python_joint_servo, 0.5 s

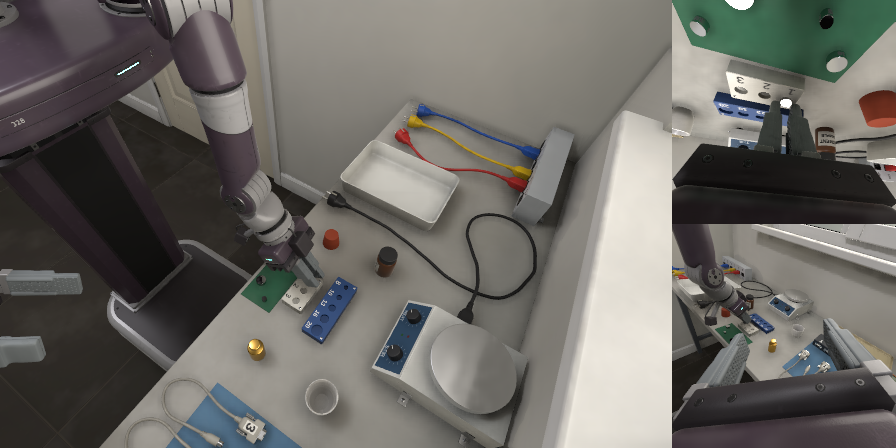R joints 60 55 33 115 -94 -76 134, 336 -234 245, 75 63 -19, 65 -67 37, 94. L joints -23 60 49 65 35 -28 -7, 499 68 36, 55 6 -83, -10 100 1, 12. Torso joints 826. Camera 686 -209 652, -28 53 -80, 85 53 5
right.servo_j([1.045, 0.962, 0.580, 2.012, -1.649, -1.329, 2.335])
right.gripper.move(0.094)
left.servo_j([-0.400, 1.039, 0.849, 1.141, 0.609, -0.493, -0.129])
left.gripper.move(0.012)
torso.move(0.826)

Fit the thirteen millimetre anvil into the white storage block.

left.servo_j([-0.401, 1.044, 0.853, 1.134, 0.603, -0.501, -0.119])
left.gripper.move(0.030)
